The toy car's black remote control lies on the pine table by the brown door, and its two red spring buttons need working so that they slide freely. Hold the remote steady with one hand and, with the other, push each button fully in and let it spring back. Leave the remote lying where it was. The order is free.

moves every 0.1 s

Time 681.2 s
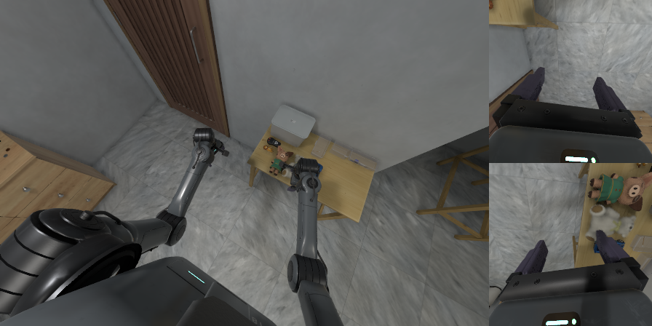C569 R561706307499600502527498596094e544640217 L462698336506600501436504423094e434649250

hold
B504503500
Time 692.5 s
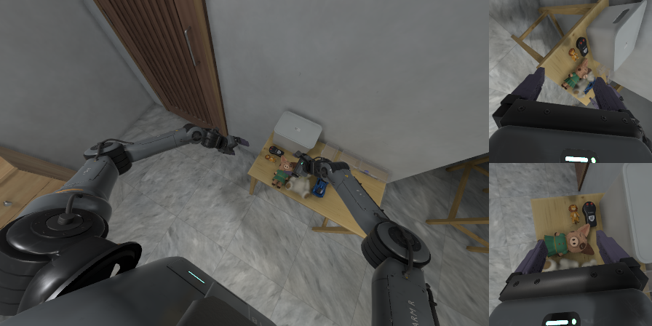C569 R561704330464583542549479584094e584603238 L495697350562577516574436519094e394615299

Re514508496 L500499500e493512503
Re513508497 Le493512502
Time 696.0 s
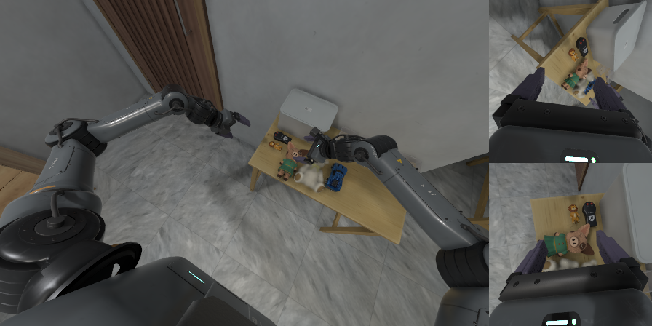C569 R561659330463583542549479584094e603579231 L495652350562577516574436519094e385598305

R500499500e502507499 Le500510503
Re503508499 Le500511503
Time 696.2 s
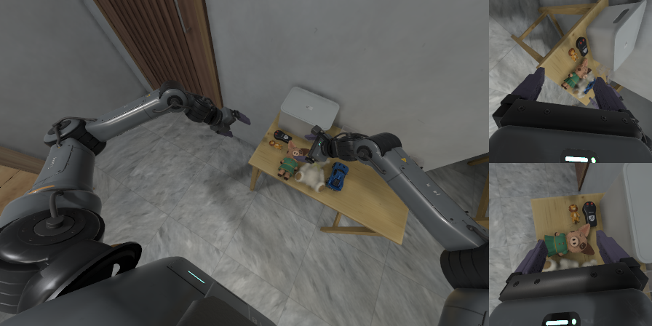C569 R561656330463583542549479584094e604578230 L495649350562577516574436519094e385597306

Re502509499 Le500512503
Re502508499 L500499500e500512503
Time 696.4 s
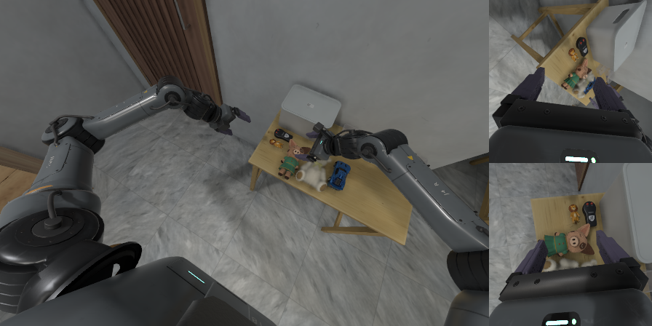C569 R561652330463583542549479584094e604576230 L495645350562577516574436519094e385595306

Re502509499 Le500513503
Re502510499 Le501513504
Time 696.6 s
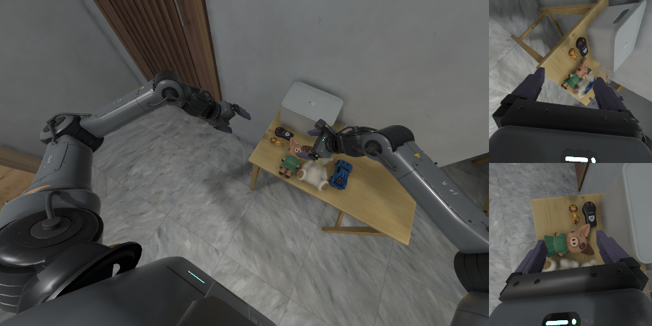C569 R561648330463583542549479584094e605574230 L495640350562577516574436519094e385594307

R500499500e502510499 Le501513504
Re501510499 Le501514504
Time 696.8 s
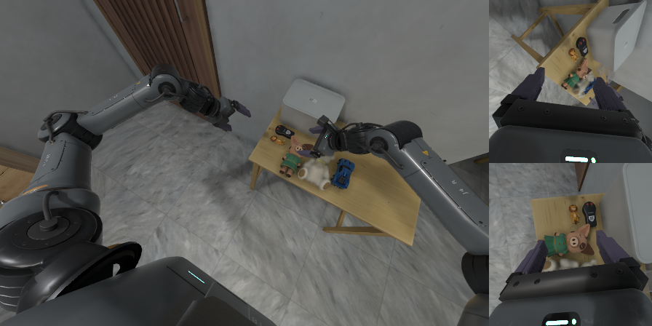C569 R561643330463583542549479584094e605571229 L495636350562577516574436519094e385592308

Re501510500 Le502514504
Re501510500 Le502514504
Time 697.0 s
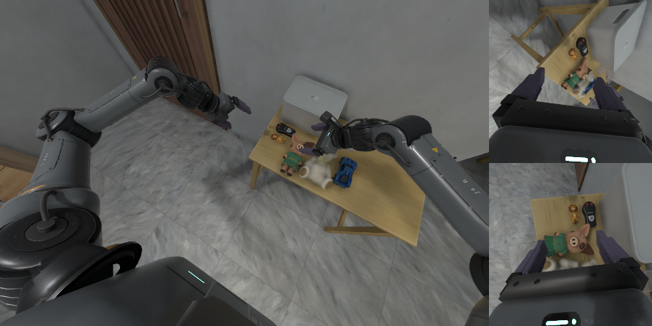C569 R561638330463583542549479584094e606569229 L495631350562577516574436519094e386591309

Re501510500 Le503514504
Re500510500 Le503514504
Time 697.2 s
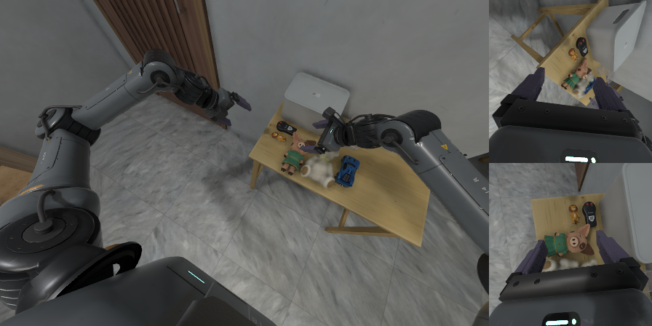C569 R561634330463583542549479584094e606567229 L495627350562577516574436519094e386589310

Re500509500 Le503513504
Re500509500 Le503513504
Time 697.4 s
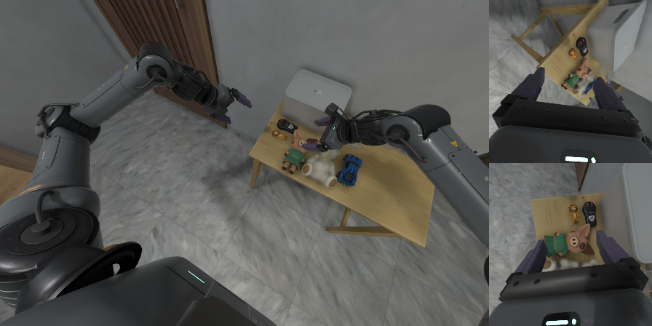C569 R561630330463583542549479584094e606565229 L495623350562577516574436519094e387588310

Re500509500 Le503513504
R500501500e500509500 Le504513504
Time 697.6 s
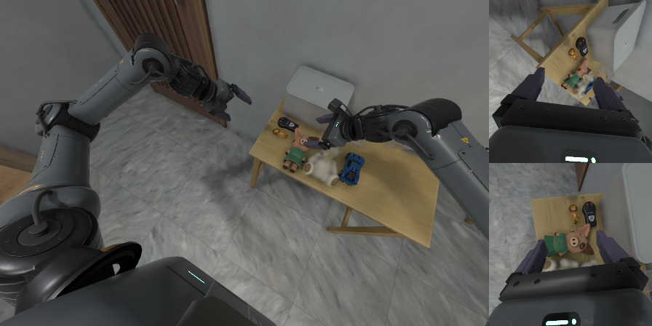C569 R561626330463583542549479584094e606563229 L495619350562577516574436519094e388587311

Re499509500 Le504512504
Re499509500 Le504512504
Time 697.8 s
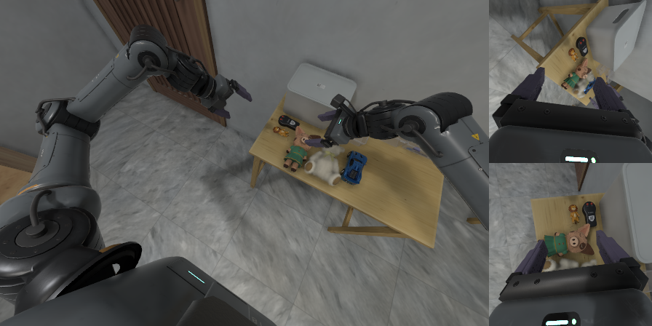C569 R561622330463583542549479584094e606561229 L495615350562577516574436519094e388586312

Re499509500 Le504512504
Re499508500 L500501500e504511504
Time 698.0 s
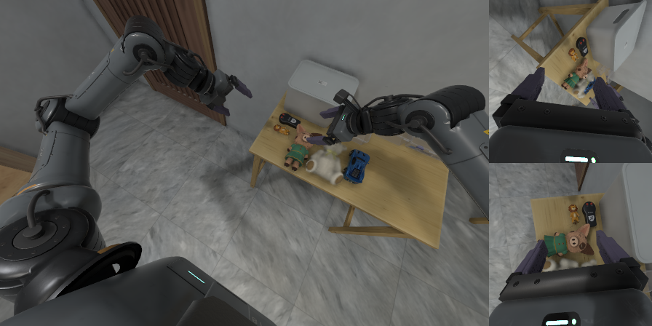C569 R561618330463583542549479584094e606559229 L495611350562577516574436519094e389585313

Re499508500 Le504512504
Re498508501 Le505511504
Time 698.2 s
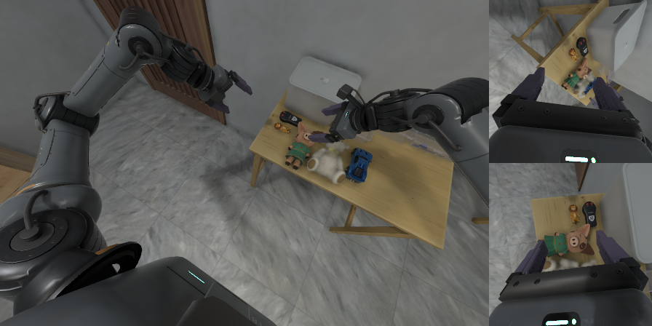C569 R561614330463583542549479584094e606557229 L495607350562577516574436519094e390583314

R500501500e499507501 Le504508504
Re499504500
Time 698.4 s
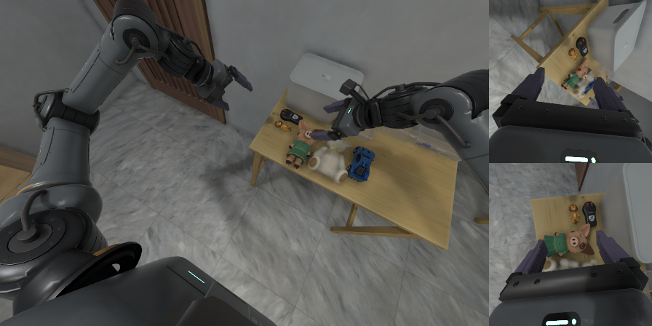C569 R561611330463583542549479584094e605555229 L495604350562577516574436519094e391582315

L500501500
hold
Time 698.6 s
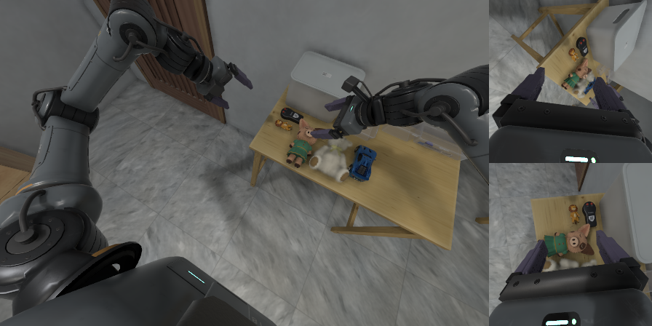C569 R561610330463583542549479584094e605554229 L495602350562577516574436519094e392581315

R500501500e499503501 Le501502500
hold
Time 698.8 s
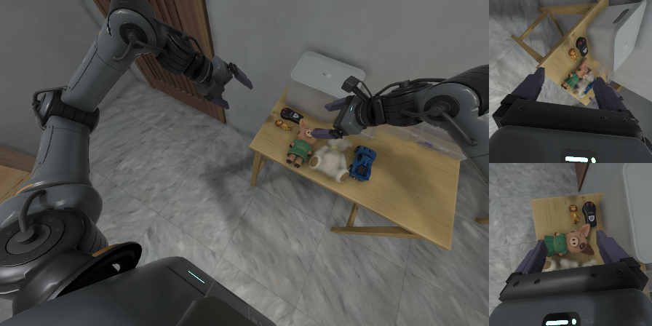C569 R561610330463583542549479584094e605555229 L495602350562577516574436519094e392581315

L500501500
hold
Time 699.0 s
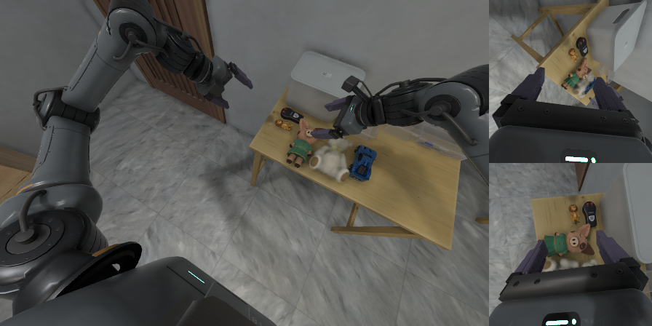C569 R561609330463583542549479584094e605555229 L495602350562577516574436519094e392582315

hold
R501506508500499500462 L510507505500500500460e504497503
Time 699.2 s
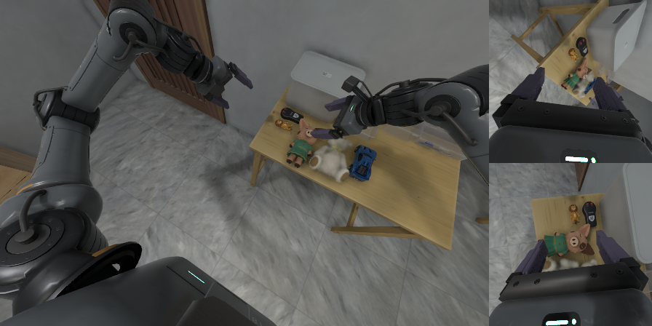C569 R561610330463583542549479584094e605555229 L495603350562577516574436519094e392582315

R501513516 L520514511499500500460e510494507
R501519524 L529519516500499500460e517493510
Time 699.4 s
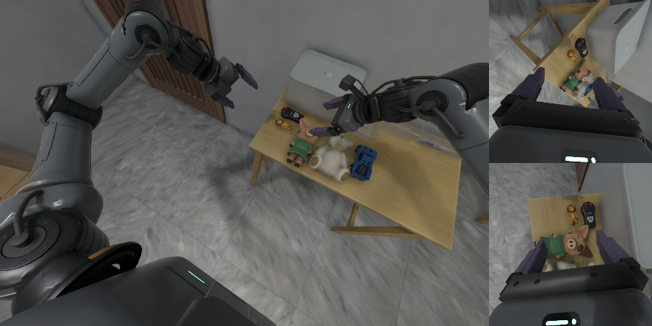C569 R561613335463583542548479585090e603555232 L501606353562577516574436519094e394580317

R502521529 L534523519e524498511
R502523530 L537525520500500500460e530504511
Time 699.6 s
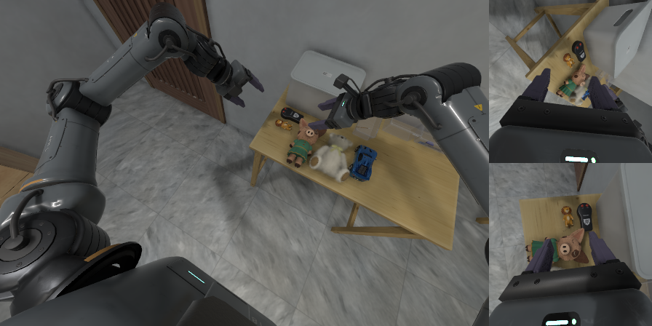C569 R562618341463583542548479585061e599557237 L509611357562577516574436520067e399579319

R502524529 L537526520500500499460
R502524529500500500500 L538525520500500499460
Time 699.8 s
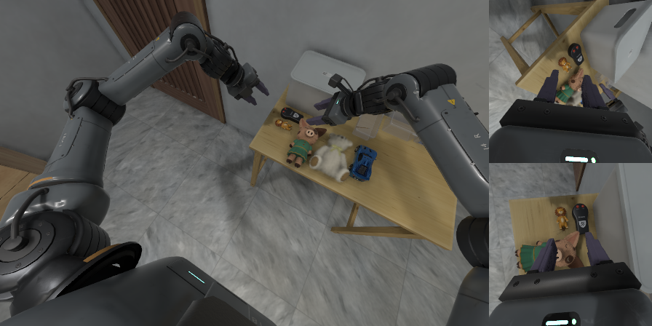C569 R562623348463583541548479585056e593559242 L517617362562577516574436520038e407581322

R502523529 L536525519500500500460
R502520525 L530520516501499500469
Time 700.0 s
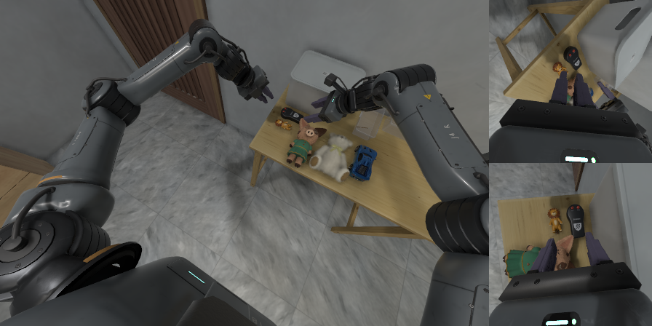C569 R563628354462583541548480585056e586561248 L524622366562577515574436520010e415583323

R501514519 L522516512e525509502
R501508510 L512509506
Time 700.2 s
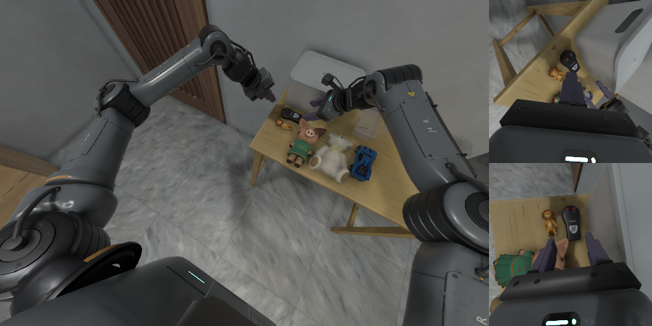C569 R563631357462583541548479585056e579563253 L529625368562577516574436520000e421585324

L504503501500500500500
L500500500
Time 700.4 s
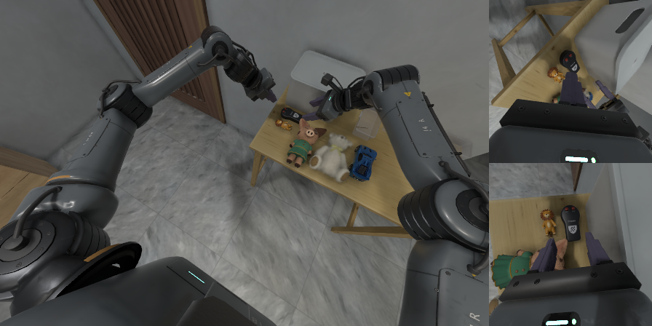C569 R563631357463583541548479585056e578563254 L529625368562577516574436520000e422585324

hold
R499501501
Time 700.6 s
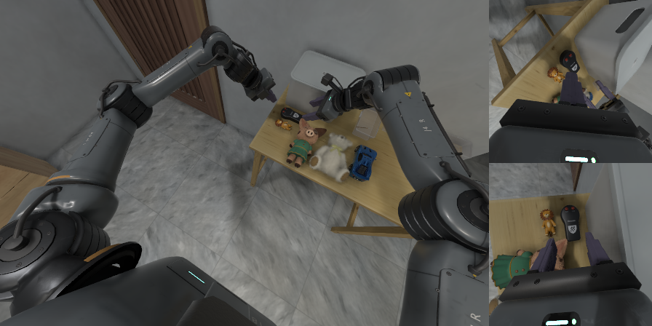C569 R563631358463583542548479585056e578563254 L529625368562577516574436520000e422585324

R497511505
R494523510500501501500
